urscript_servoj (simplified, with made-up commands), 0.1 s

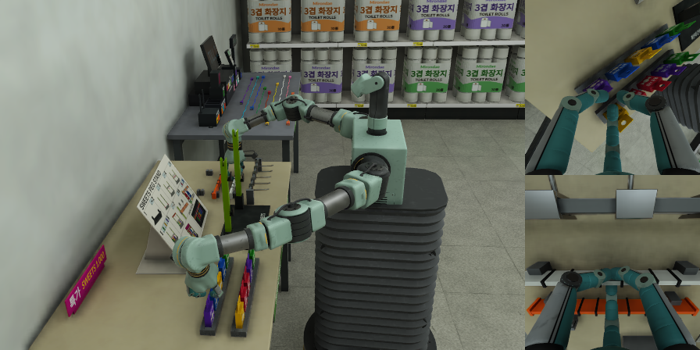R joints 97 37 -119 62 131 -84 -18, 611 -348 32, 0 0 -100, 45 89 0, 2, tips 0 -9 143, 5 0 145, -12 5 146. L joints 97 59 -106 31 -96 124 -156, 496 558 132, 3 -49 -87, 5 -87 49, 15, tips 0 16 146, 13 -7 146, -13 -8 146. Torso joints 263. Base. Camera 128 1670 1052, 16 -89 -44, -99 -16 -3
right: servoj([1.6921, 0.6488, -2.0685, 1.0866, 2.2868, -1.4731, -0.3100])
right: rq_move(251)
right: set_thumb([0.000, -0.009, 0.143])
right: set_index([0.005, 0.000, 0.145])
right: set_middle([-0.012, 0.005, 0.146])
left: servoj([1.6906, 1.0280, -1.8418, 0.5482, -1.6822, 2.1643, -2.7245])
left: rq_move(229)
left: set_thumb([0.000, 0.016, 0.146])
left: set_index([0.013, -0.007, 0.146])
left: set_middle([-0.013, -0.008, 0.146])
set_torso([0.263])
set_base([0.000, 0.000, 0.0000])

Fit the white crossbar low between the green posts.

right: servoj([1.7300, 0.6588, -2.0685, 1.1097, 2.3066, -1.5101, -0.2868])
right: rq_move(234)
right: set_thumb([0.000, 0.005, 0.135])
right: set_index([-0.017, -0.010, 0.127])
right: set_middle([0.014, -0.008, 0.128])
left: servoj([1.6912, 1.0292, -1.8418, 0.5495, -1.6823, 2.1643, -2.7242])
left: rq_move(228)
left: set_thumb([0.000, 0.016, 0.147])
left: set_index([0.014, -0.008, 0.147])
left: set_middle([-0.014, -0.008, 0.147])
set_base([0.000, 0.000, -0.0005])
